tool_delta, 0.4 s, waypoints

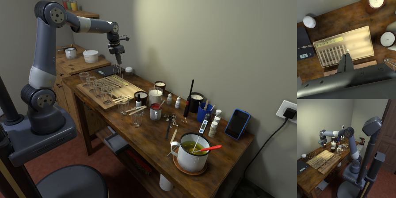R -176 404 1073, 15 98 14, 70 0 -71, 0. Base. Camera 618, 2 54 84, 100 -4 0

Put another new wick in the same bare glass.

R390574433500499500500 B500500500
